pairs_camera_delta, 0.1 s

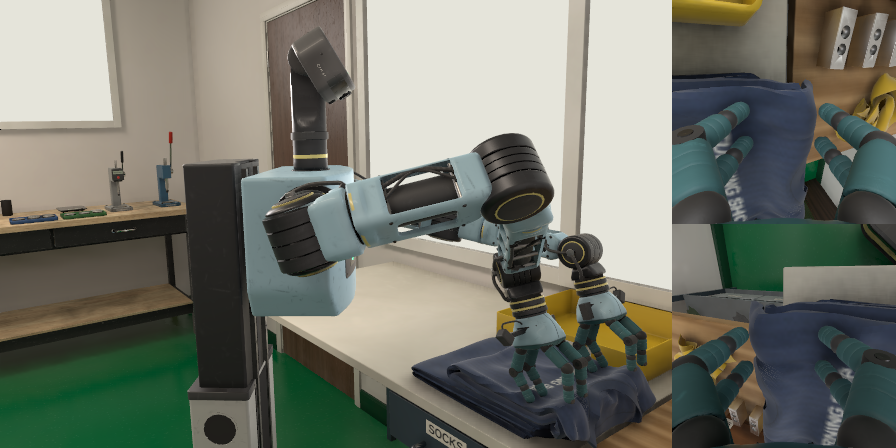R 373 287 900, 24 96 -16, -50 26 82, 62, tips 18 -39 131, 19 39 131, -19 39 131, -19 -39 131. L 536 264 1007, 24 96 -16, 50 -26 -82, 61, tips 18 39 131, 19 -39 131, -19 -39 131, -19 39 131. Base. Camera 532, -3 -99 -16

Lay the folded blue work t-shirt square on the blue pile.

R: position x=+0 y=-6 z=+1 rotation rx=+0.5 ry=+0.5 rz=+0.1 grip=-10 thumb thumb_x=+0 thumb_y=+9 thumb_z=+0 index index_x=+0 index_y=-8 index_z=+0 middle middle_x=+0 middle_y=-9 middle_z=+0 ring ring_x=+0 ring_y=+8 ring_z=+0 | L: position x=-1 y=-5 z=+0 grip=-10 thumb thumb_x=+0 thumb_y=-9 thumb_z=+0 index index_x=+0 index_y=+8 index_z=+0 middle middle_x=+0 middle_y=+8 middle_z=+0 ring ring_x=+0 ring_y=-8 ring_z=+0 | base forward=+0 left=+0 turn_left=+0.0
